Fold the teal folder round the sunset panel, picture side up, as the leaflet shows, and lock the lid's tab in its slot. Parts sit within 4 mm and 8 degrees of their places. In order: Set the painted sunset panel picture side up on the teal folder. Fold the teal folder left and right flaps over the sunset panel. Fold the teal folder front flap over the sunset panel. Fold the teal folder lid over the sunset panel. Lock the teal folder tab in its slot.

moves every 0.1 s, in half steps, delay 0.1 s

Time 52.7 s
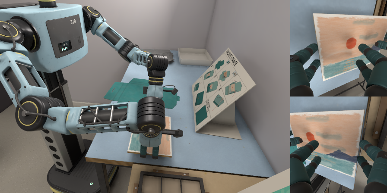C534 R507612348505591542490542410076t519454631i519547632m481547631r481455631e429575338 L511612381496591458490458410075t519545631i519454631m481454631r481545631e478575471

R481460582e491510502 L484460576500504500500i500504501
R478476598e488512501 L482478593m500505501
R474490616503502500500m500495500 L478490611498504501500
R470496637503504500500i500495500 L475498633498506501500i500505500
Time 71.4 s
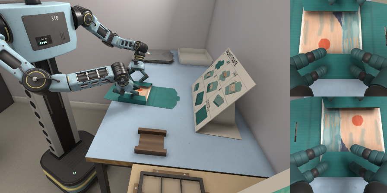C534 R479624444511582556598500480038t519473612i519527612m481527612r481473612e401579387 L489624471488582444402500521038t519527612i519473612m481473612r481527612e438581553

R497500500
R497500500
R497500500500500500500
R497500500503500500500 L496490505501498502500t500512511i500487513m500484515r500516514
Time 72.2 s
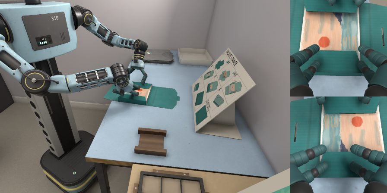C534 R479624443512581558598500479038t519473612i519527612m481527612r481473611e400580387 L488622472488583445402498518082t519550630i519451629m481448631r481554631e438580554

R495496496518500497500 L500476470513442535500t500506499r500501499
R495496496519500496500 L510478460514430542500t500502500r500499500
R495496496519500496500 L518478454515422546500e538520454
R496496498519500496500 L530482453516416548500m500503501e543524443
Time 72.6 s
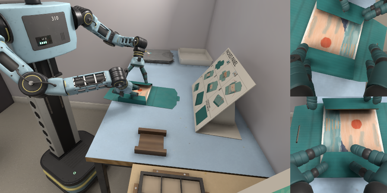C534 R479624443514575565598500479038t519473612i519527612m481528612r481473612e398582385 L488618469489585448402481489112t519566631i519434631m481431631r481566631e441580552

R494498499518500497500 L538486454520412550500e545524434
R494498499516500498500 L543492458521410549500m500504501e546518431
R494498499513500498500 L547498463523412545500m500504500e545514429
R494498499510500497500 L545504467527416537500m500504500e543510431
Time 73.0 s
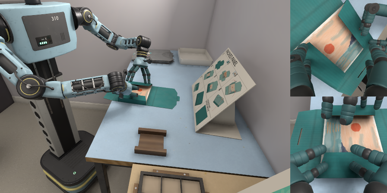C534 R479623443515568572598500479038t519473612i519527612m481528612r481473612e396584385 L494615462490587452427461445112t519566631i519434631m481432631r481566631e448583543

Rm500499499 L541512472533424528500e543506431
R497498500 L533518473540434517500m500503500e540502430
L525522477545448507500e538498430
L513524478546464498500
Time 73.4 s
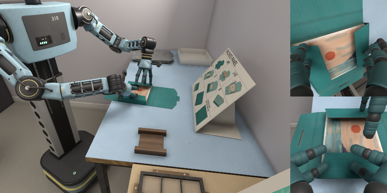C534 R478623443516565575598499479038t519473612i519527612m481527612r481473611e395585385 L501617457491593464465463414112t519566631i519434631m481434631r481566631e455585532

L506526481545480494500
R492492496497500502500 L499526486543492491500m500500501
R478478491491500502500 L498524487538496491500m500499500e528484457
R466466488484500505500 L497518492528498491500i500499500m500498500e526482471
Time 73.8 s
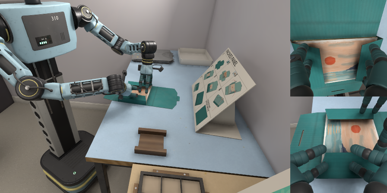C534 R478623443516565575598500479038t519473612i519527612m481527611r481473611e395585385 L503621455496599487479487403112t519566631i519435631m481436631r481566631e460584522

R455460486478500504500 L496510495518500494500
R449466495474504509500
R445478506472514513500 Li500499499m500499500
R440492520471532521500
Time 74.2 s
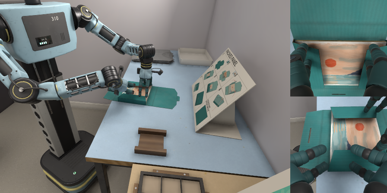C534 R473618441515572567598500479038t519473612i519527612m481527611r481473611e392584379 L503624454500600500480500402112t519566631i519434631m481434631r481566631e463581518

R434502532469554528500
R427508542468574534500
R422512546467592539500
R420516550468606544500 Li500500501
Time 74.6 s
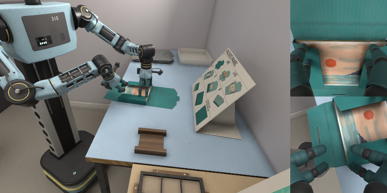C534 R463618445518585550589507455038t519473612i519527612m481527611r481473612e389586377 L503624454500600500479500402112t519566631i519433631m481434631r481566631e463581518

R421520551467614547500
R424522552469618545500
R428524551469616543500 Li500501500
R436526545471606539500e512514596
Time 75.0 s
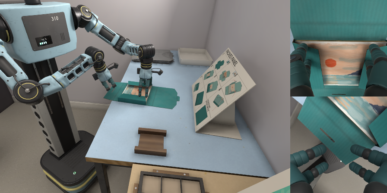C534 R451621452517596523546513412038t519473612i519527612m481527611r481473612e390590387 L503624454500600500479500402112t519566631i519433631m481434631r481566631e463581518

R444526539476592535500e507510587
R457528529480572527500e505506566 L497504500
R470528520486550518500e503502540 L497510500i500501500
R483532510493528510500e505498516 L497514500m500501500
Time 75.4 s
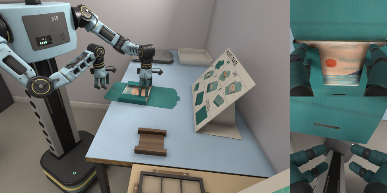C534 R442626458504600504492504400038t519473612i519527612m481527611r481473612e391592400 L503624454500600500479500402112t519566631i519434631m481434631r481566631e463581518

R492536503496514505500e506496498 L497518500
R498538501e502498493 L497518500
R502536499 L497518500
R503528498 L498516501
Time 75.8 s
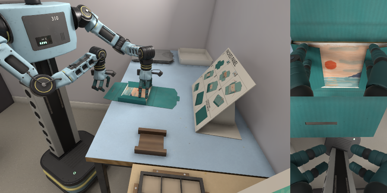C534 R440631459500600500479500402038t519473612i519527612m481527611r481473612e392592402 L503626454500600501479501402112t519566631i519434631m481434631r481566631e463582518

R509516498 Lm500501500
R512508499
R514502499
R512500499 Lt500500499m500502501
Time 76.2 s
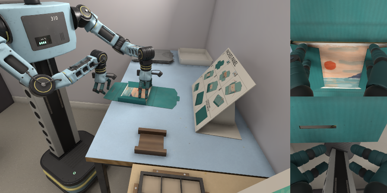C534 R441635459500600500479500402038t519473612i519527612m481527611r481473612e392592402 L503626454501600501479501402112t519566631i519433630m481433630r481566631e463582517

Li500502501
R506500498 L500514503497500502500
hold
Lt500500501m500503502
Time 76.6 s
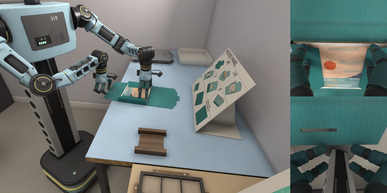C534 R442635459500600500480500402038t519473612i519527612m481527611r481473612e392592402 L503626454501600501479502402112t519566630i519433630m481433630r481567631e463582517

Li500503502
Ri500501500 L498514504
Rt500499500
Lm500504502
R507496500
R507492500 Lr500499501
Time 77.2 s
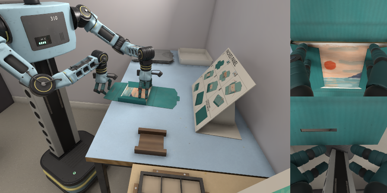C534 R442635459500600500480500402038t519473612i519527611m481527611r481473612e392592402 L503626454501600502479502402112t519566631i519433631m481433631r481566631e463582517

R507486500 Li500503501
R507480500 Li500504501
R509474498500502497500 Lm500504501
R512468499499502496500
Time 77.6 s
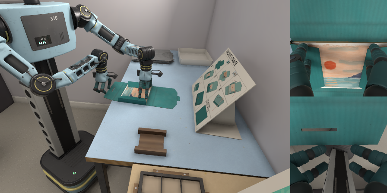C534 R442633459500600500480500402038t519473611i519527611m481527611r481473612e393591402 L503626454501600502479502402112t519566631i519434631m481433631r481567631e463582517

R516464498497502490500i500501501 Lm500504501r500498500
R520460497497500482500
R526460495495500476500
R531460495494500472500 Lt499499500m500505502
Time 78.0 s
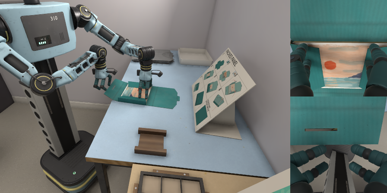C534 R444627459506600499480500402038t519473611i519527612m481527611r481473612e394590402 L503626454501600502479502402112t519566631i519434631m481433631r481566631e463582517

R537462493493502470500
R544466492492502469500t500498501
R548472491492502469500e516482485
R552476489495500469500
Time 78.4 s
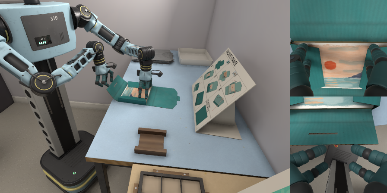C534 R449621458522597495479500402038t519473611i519527612m481527611r481473612e395589400 L503626454501600502479502402112t518566631i519434631m481434631r481565631e463582517

R553484488495500474500
R552492489495500476500
R538508491495500476500 Lr500500501
R524526495494500472500
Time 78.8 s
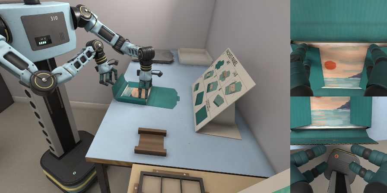C534 R457618456536593493479500402039t519473612i519527612m481527611r481473612e397586398 L503626454501600502479502402112t518566631i519434631m481434631r481565631e463582517

R513540498493500468500e476522488 Lt500499500m500505502
R509546498494500465500e464532495 Lt501500500m500505502
R512544499492500466500e460534500 Lr500499500
R518538497493500468500e467528499
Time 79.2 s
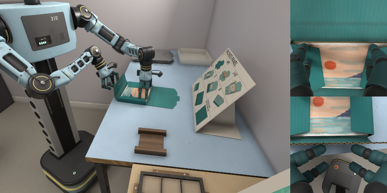C534 R460623455552585489479500402039t519473612i519528612m481527611r481473612e395589396 L503626454500600502479502402112t518565631i519434631m481434631r481566632e463582517

R526532495495500476500t500499500i500500499
R532520493496500485500 Lr500499500
R537510493498500491500
R537506493t500499501 Lr500499500
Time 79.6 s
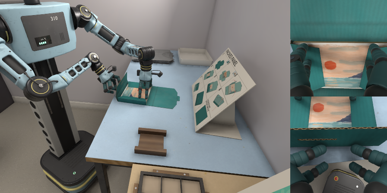C534 R464628454562577487479500402037t519473611i519527611m481527611r481473612e391592397 L503626454501600502479502402112t519566631i519434631m481434631r481566631e463582517

R537502493
R534502492
R531500495t500498501 Lt499500500
R530502493500502503500t500498502i500501501 Lr500499500
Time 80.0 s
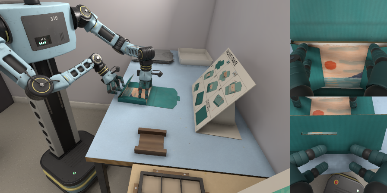C534 R469628453563576487480500402037t519474611i519526611m481527611r481473612e392591397 L503626454501600502479502402112t519566631i519434631m481434631r481566631e463582517

R524504495503502518500
R518508494505502531500t500497503i500502502e523480518
R512512496508500544500e528476524 Lt500501500r500501500
R506512498510500547500i500502502e529474526 L500512503r500501500
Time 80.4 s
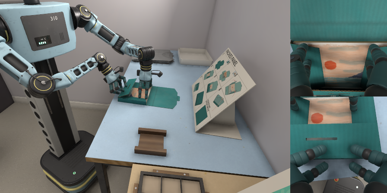C534 R472628453556582488479500402037t519473611i519527611m481527611r481473612e394590399 L503626454501600502479502402112t518566631i519434631m481434631r481565631e463582517

R503508500507500537500t500497502 L498504504
L498496504
L500488503t500499500m500505502
L498480501m500504502
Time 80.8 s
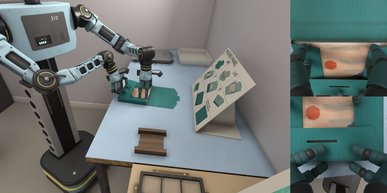C534 R472629452541591492479500402039t519473612i519528612m481527611r481473612e398587402 L503626454500600502479502402112t518567631i519435631m481435632r481566631e463581517

Li500501501e506490508
L497488500m500501501
Li500498499
Lm500499500
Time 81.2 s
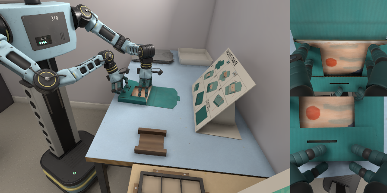C534 R472629453541591492479500402039t519473612i519528612m481527611r481473612e398586402 L503624454500600500479500402112t518566631i519436632m481437633r481566631e464580518

Li500498499m500497499
Lm500497498
hold
hold
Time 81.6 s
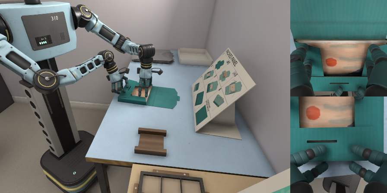C534 R472629453541591492479500402039t519473612i519528612m481527611r481473612e398586402 L503623454500600500479500402112t518566631i519434631m481435632r481566631e464580519

L500500500
Rt500497501
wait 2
L499492498
L494486492
L474484465496500501500e506498485
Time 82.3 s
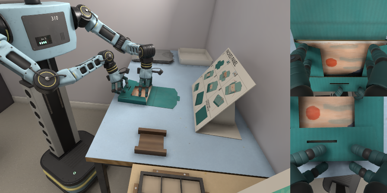C534 R472629452541591491479500402039t519473612i519527612m481527611r481473612e398586402 L503623454500600500479500402112t518566631i519434631m481434631r481566631e464580519

Rt500498501 L455490439491500502500e506500478
L455502443482500503500e498504494
L471510467476500505500
L488510494476500505500
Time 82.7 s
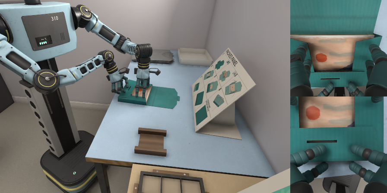C534 R472629452541591491479500402039t519473612i519527612m481527611r481473612e398586402 L499622447499600496479496402112t518566631i519434631m481434631r481566631e465580516

L498508511482500503500
L505504531
L507502547
L509500548
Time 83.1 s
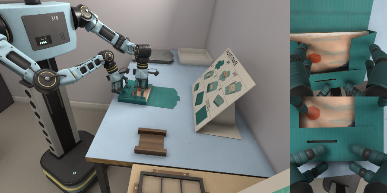C534 R472629453541591491479500402039t519473612i519528612m481527611r481473612e398586402 L497623447497599486479485403112t518566631i519435631m481435631r481566631e463581521

L507500540m500497499
L503500520i500496498
L500500503503500500500m500495498
L496496485507500500500i500496498m500495498
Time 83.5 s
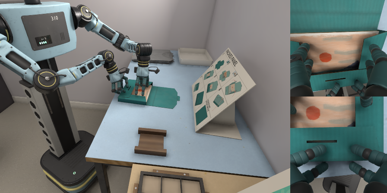C534 R472628453541591491479500402039t519473612i519527612m481527611r481473612e398586402 L499623453497599485479485403112t518566631i519436632m481437632r481566631e462579527

L494492475513500498500i500495498m500495498
Ri500500501 L494488475519500496500i500497499
L494486475524500495500i500500501m500499500
L490490453524500495500m500501501
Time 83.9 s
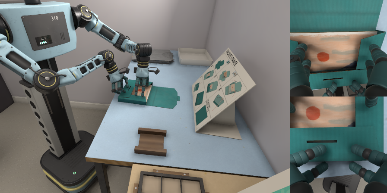C534 R473628453541591491479500402039t519473612i519527612m481527611r481473612e398586402 L498622451498600491479490403112t518566631i519432630m481432630r481566631e464579523

L484496428524500495500i500502501m500502501e525486407
Ri500500501 L483506430528500494500e528474407
Ri500500501 L487512452531500492500e526468421
Ri500500501 L495512484527500493500e519472451
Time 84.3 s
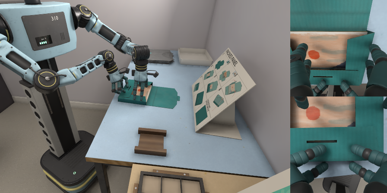C534 R473628453541591491479500402039t519473612i519527612m481527611r481473612e398586402 L496622442500600504479504402112t518566631i519434631m481433631r481566631e467578510

Ri500500501 L500508503518500494500e513478478
Ri500500501 L504504515e511482502
Ri500500501 L503502520e509484516
Ri500500501 L503500520
